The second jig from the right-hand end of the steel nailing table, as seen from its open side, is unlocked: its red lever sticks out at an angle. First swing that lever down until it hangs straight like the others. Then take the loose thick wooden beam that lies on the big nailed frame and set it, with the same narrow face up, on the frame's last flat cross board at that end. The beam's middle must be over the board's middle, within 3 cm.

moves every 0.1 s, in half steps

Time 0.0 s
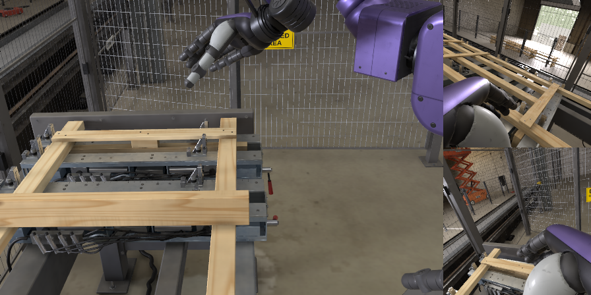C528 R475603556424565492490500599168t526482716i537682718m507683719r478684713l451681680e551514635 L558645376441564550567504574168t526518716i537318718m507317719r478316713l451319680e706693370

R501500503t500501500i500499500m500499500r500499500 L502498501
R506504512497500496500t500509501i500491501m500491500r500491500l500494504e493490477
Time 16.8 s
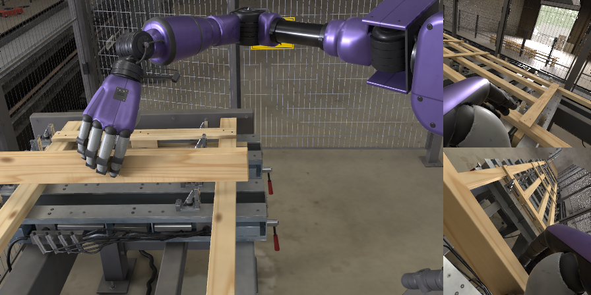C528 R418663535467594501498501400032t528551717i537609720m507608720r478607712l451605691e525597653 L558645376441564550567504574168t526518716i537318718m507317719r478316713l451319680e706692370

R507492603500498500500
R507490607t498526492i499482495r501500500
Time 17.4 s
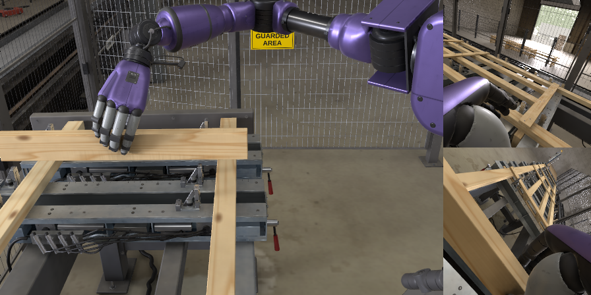C528 R419663568465594499500499400032t527551717i537609720m507608720r479608712l451605691e541591668 L558645376441564550567504574168t526518716i537318718m507317719r478316713l451319680e706692370

R507492607503500499500t498525493i499483495
R508492610
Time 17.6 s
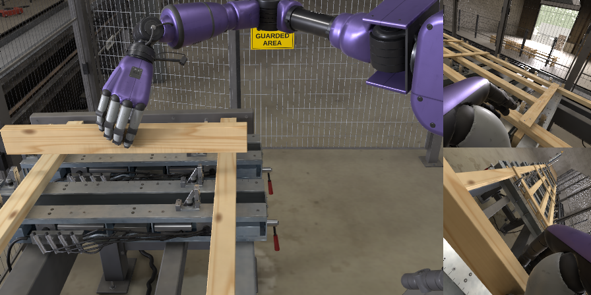C528 R419663580465594499501499400032t527551717i537609720m507608720r479608712l451605691e546590672 L558645376441564550567504574168t526518716i537318718m507317719r478316713l451319680e706692370

R508492605504500497500
R508492605505500498500
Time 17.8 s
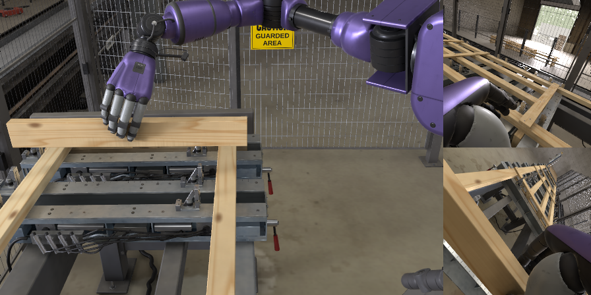C528 R420663588465594499501499400032t527551718i537609720m507608720r479608712l451605691e550589675 L558645376441564550567504574168t526518716i537318718m507317719r478316713l451319680e706692370

R508492605504498500500t499524493i499484495
R507492607t499523493
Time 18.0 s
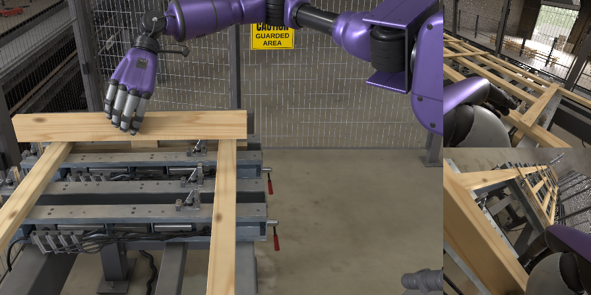C528 R420663599464593499502499400032t527551718i537609720m507608720r479608712l451605691e554588677 L558645376441564550567504574168t526518716i537318718m507317719r478316713l451319680e706693370

R507492607e496506498
R508492605e495508497
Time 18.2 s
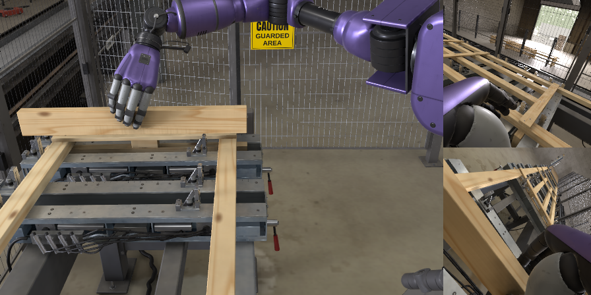C528 R421663613464593498503499400032t527550717i537609720m507608720r479608712l451605691e557588679 L558645376441564550567504574168t526518716i537318718m507317719r478316713l451319680e706693370

R509496604e489506495
R507502596504500500500
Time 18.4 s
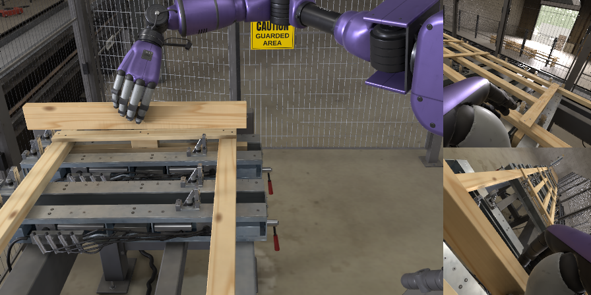C528 R421663624464593498503499400032t527550717i536609720m507608720r479608712l451605691e559588680 L558645376441564550567504574168t526518716i537318718m507317719r478316713l451319680e706693370

R508514581
R505528560
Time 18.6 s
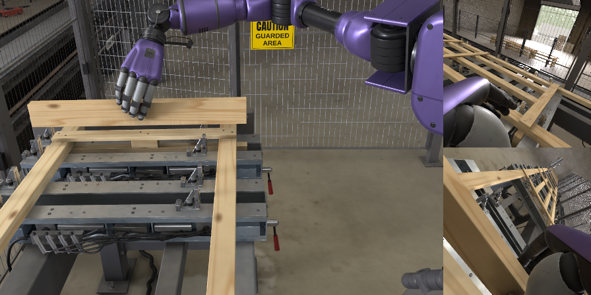C528 R422665633463593497504499400032t527550717i536609720m507608720r479608712l451605691e560589681 L558645376441564550567504574168t526518716i537318718m507317719r478316713l451319680e706693370

R505538540t499524493r500500501
R506540520
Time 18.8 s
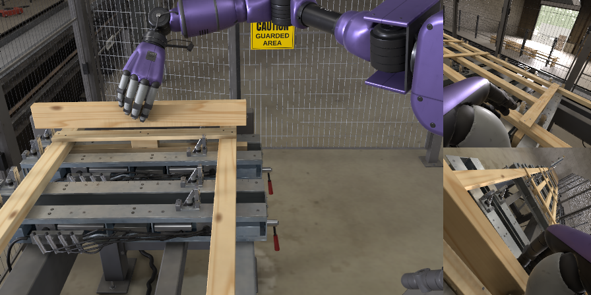C528 R422670638464593497504499400032t527550717i536609720m507608720r479608712l451605691e560589681 L558645376441564550567504574168t526518716i537318718m507317719r478316713l451319680e706693370

R505534509
R505522503r500498499
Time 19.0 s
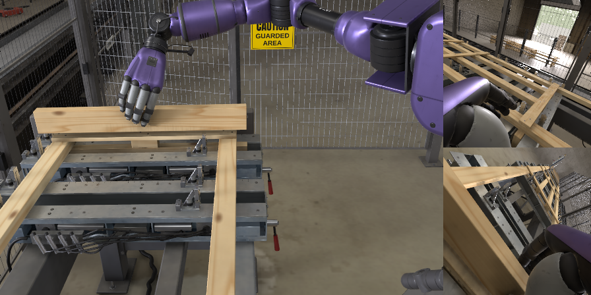C528 R422675639464593498503499400032t527550717i536609720m507608720r479609713l451605691e560589681 L558645376441564550567504574168t526518716i537318718m507317719r478316713l451319680e706693370

R504514500
R506508501
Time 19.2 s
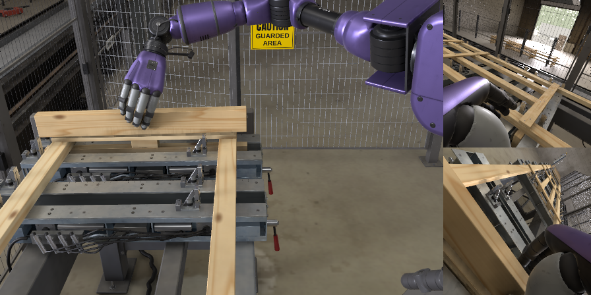C528 R422677639464593499503500400032t527550717i536609720m507608720r479608713l451605691e559589681 L558645376441564550567504574168t526518716i537318718m507317719r478316713l451319680e706693370

R504502500
hold
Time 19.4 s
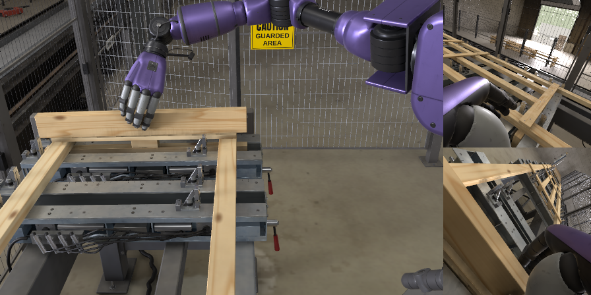C528 R422678639464593499503500400032t527550717i536608720m507608720r479608712l451605691e559589681 L558645376441564550567504574168t526518716i537318718m507317719r478316713l451319680e706692370

R504500502
hold
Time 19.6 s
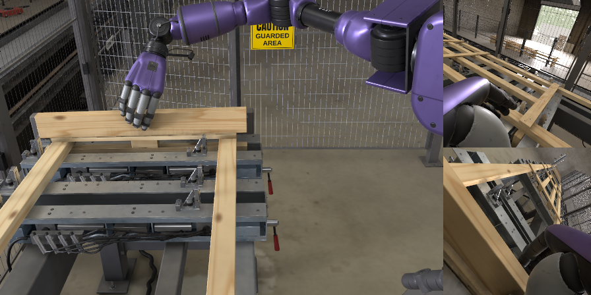C528 R422678639464593499503501400032t527550717i536608720m507608720r479607712l451605691e559589681 L558645376441564550567504574168t526518716i537318718m507317719r478316713l451319680e706693370

hold
R502504501t500513497i500492498m500496499r500499500
Rt501500500i500499500m500499500r500500501
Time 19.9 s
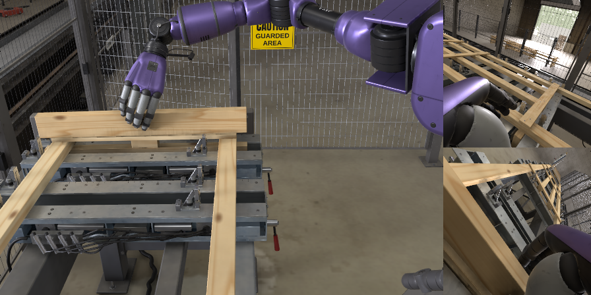C528 R422678639464593499503500400032t527549718i536608720m507608720r479607712l451605691e559589681 L558645376441564550567504574168t526518716i537318718m507317719r478316713l451319680e706693370

R502502501t500499500i500502500m500502500r500502500l500502500
R502502501t500498500i500503500m500503500r500503500l500503500
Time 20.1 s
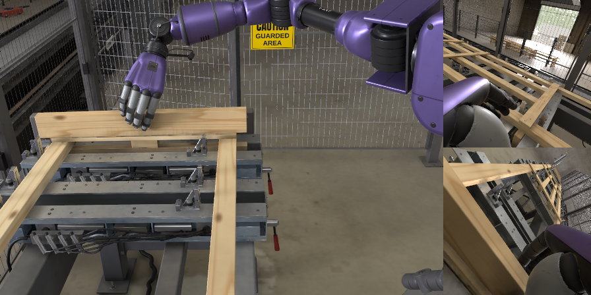C528 R422679639464593500503501400036t527547718i536610720m507609720r479608713l451606691e559589681 L558645376441564550567504574168t526518716i537318718m507317719r478316713l451319680e706693370

R504500502t500497500i500504500m500504500r500505499l500505500
R504494502t500493500i500510500m500510500r500510500l500512500
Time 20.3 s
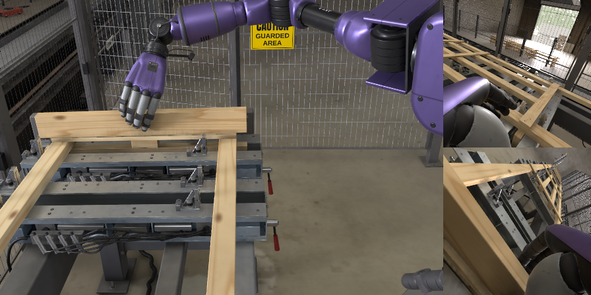C528 R422679639464593500503501400040t527546718i536612720m507611720r479611712l451609691e559589681 L558645376441564550567504574168t526518716i537318718m507317719r478316713l451319680e706693370

R505482503t500485500i500516500m500517500r500514500l499521500e485506490
R510466502t500480499i500520499m500522499r500521501l501522501e486506493
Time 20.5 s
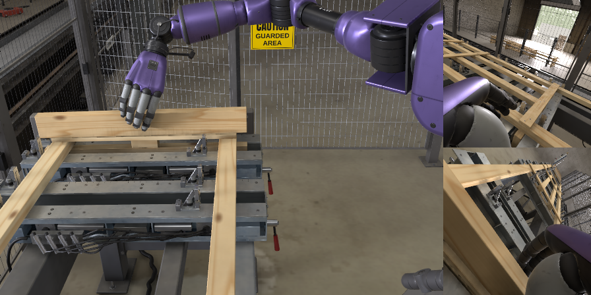C528 R423677639464593500503501400060t526537718i536623720m507623720r479621713l451624691e560589681 L558645376441564550567504574168t526518716i537318718m507317719r478316713l451319680e705693370

R519446502t500485500i500518500m500518500r500520500l501521500e496498498
R528428502t500493500i500511500l501514499e505490503
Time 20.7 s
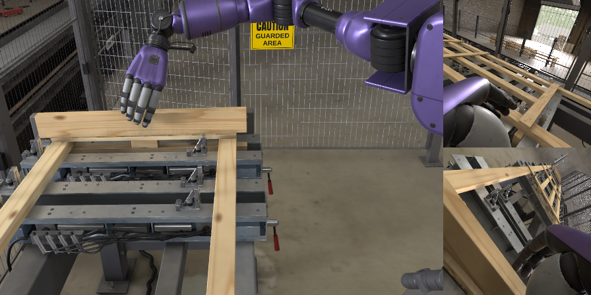C528 R425670639464593500503501400083t526526718i536635720m507635719r479635713l452636692e562589682 L558645376441564550567504574168t526518716i537318718m507317719r478316713l451319680e705693370

R535416501i500505500e509488504
R540412499e509484504
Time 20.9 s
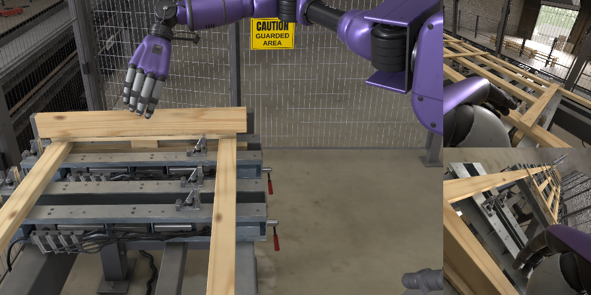C528 R429661639463593501503502400085t526526718i536637720m507637720r479638713l452641691e566587684 L558645376441564550567504574168t526518716i537318718m507317719r478316713l451319680e706692370

R547412500l500501500e517482506
R550416502e517486506
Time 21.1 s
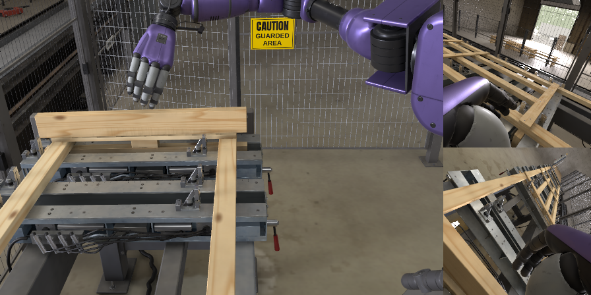C528 R432654639463593501503502400085t526526718i536638720m507637720r479638713l452642691e571584686 L558645376441564550567504574168t526518716i537318718m507317719r478316713l451319680e706693370

R546428502e504490502
R535446501
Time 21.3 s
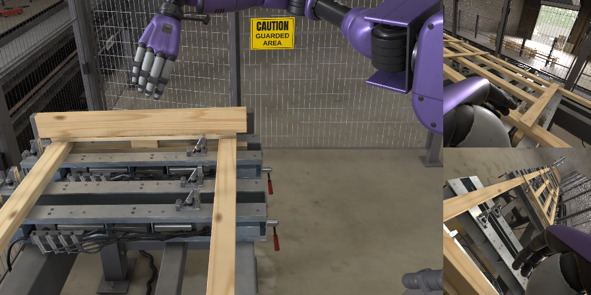C528 R438644638463593501503502400085t526526718i536638720m507637720r479638713l452642691e576583688 L558645376441564550567504574168t526518716i537318718m507317719r478316713l451319680e706692370

R519472502
R506492501
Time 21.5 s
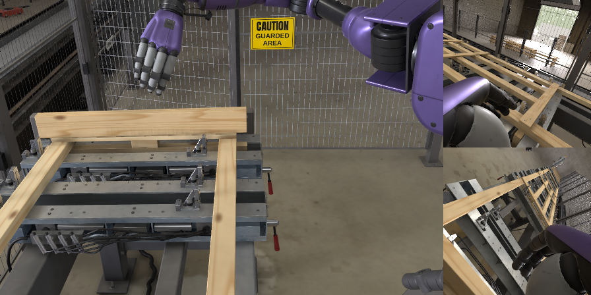C528 R440641638463593500503502400085t526526718i536638720m507637720r479638713l452642691e578582689 L558645376441564550567504574168t526518716i537318718m507317719r478316713l451319680e706692370

hold
hold
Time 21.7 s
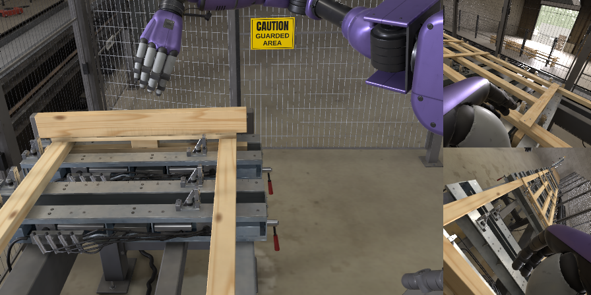C528 R440642638464593500503501400085t526526718i536638720m507637720r479638713l452642691e577582688 L558645376441564550567504574168t526518716i537318718m507317719r478316713l451319680e706692370

hold
hold
R504500502
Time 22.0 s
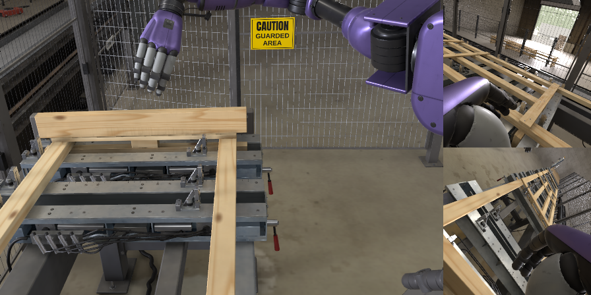C528 R440642638464593500503501400085t526526718i536638720m507637720r479638713l452642691e577582688 L558645376441564550567504574168t526518716i537318718m507317719r478316713l451319680e706692370

R504502502
R502502501
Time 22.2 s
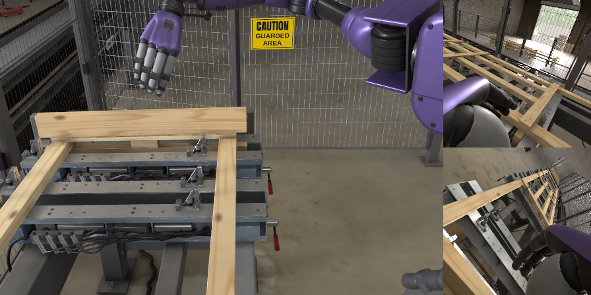C528 R440642638464593500503501400085t526526718i536638720m507637720r479638713l452642691e577582688 L558645376441564550567504574168t526518716i537318718m507317719r478316713l451319680e706692370

hold
hold
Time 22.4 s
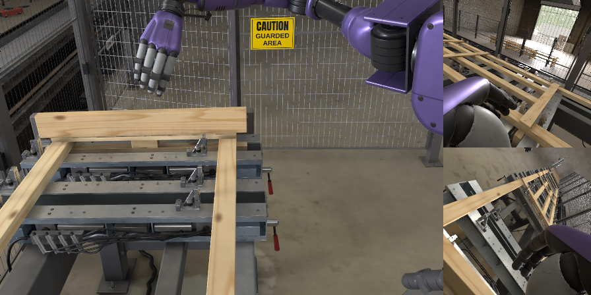C528 R440643638464593500503501400085t526526718i536638720m507637720r479638713l452642691e577582688 L558645376441564550567504574168t526518716i537318718m507317719r478316713l451319680e706692370

hold
hold
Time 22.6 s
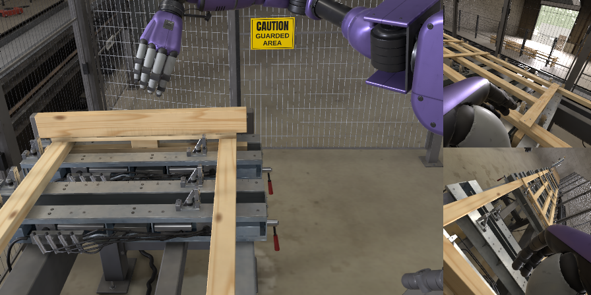C528 R440643638464593500503501400085t526526718i536638720m507637720r479638713l452642691e577582688 L558645376441564550567504574168t526518716i537318718m507317719r478316713l451319680e706692370

hold
hold
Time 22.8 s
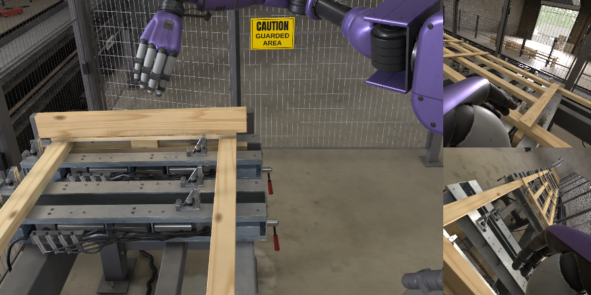C528 R440642638464593500503501400085t526526718i536638720m507637720r479638713l452642691e577582688 L558645376441564550567504574168t526518716i537318718m507317719r478316713l451319680e706692370

hold
hold
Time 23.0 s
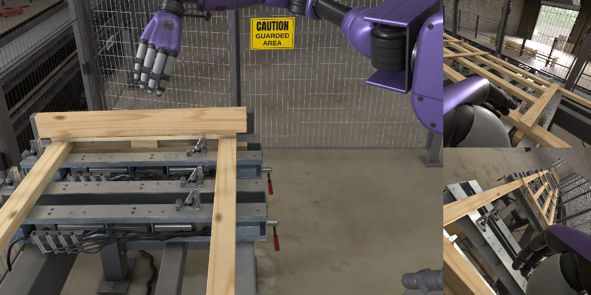C528 R440642638464593500503501400085t526526718i536638720m507637720r479638713l452642691e577582688 L558645376441564550567504574168t526518716i537318718m507317719r478316713l451319680e706692370

done
